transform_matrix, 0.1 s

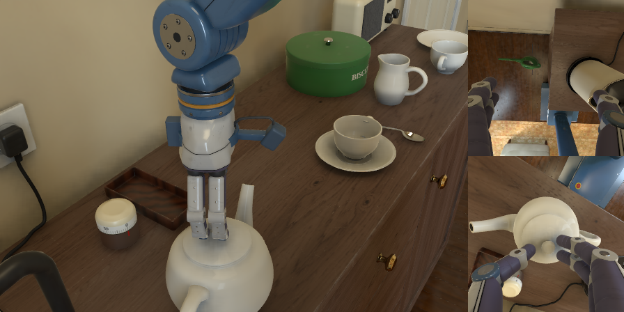R 523 -264 155, -2 3 -100, -50 86 4, 28, tips 0 -23 145, 12 22 147, -12 22 146. L 665 225 300, 2 0 -100, 0 -100 0, 126, tips 0 75 145, 12 -74 147, -12 -74 147. Camera 218 85 560, 51 -65 -57, -80 -59 -4
right matrix: -0.864 -0.503 -0.023 0.523 -0.504 0.863 0.032 -0.264 0.004 0.039 -0.999 0.155; gripper: 0.028; thumb: 0.000 -0.023 0.145; index: 0.012 0.022 0.147; middle: -0.012 0.022 0.146
left matrix: 1.000 -0.001 0.019 0.665 -0.001 -1.000 -0.001 0.225 0.019 0.001 -1.000 0.300; gripper: 0.126; thumb: 0.000 0.075 0.145; index: 0.012 -0.074 0.147; middle: -0.012 -0.074 0.147

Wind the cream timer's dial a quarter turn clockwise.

right matrix: -0.849 -0.528 0.000 0.552 -0.527 0.849 0.040 -0.265 -0.021 0.033 -0.999 0.173; gripper: 0.072; thumb: 0.000 -0.047 0.145; index: 0.012 0.046 0.147; middle: -0.012 0.046 0.146
left matrix: 1.000 -0.001 0.016 0.665 -0.001 -1.000 -0.001 0.225 0.016 0.001 -1.000 0.299
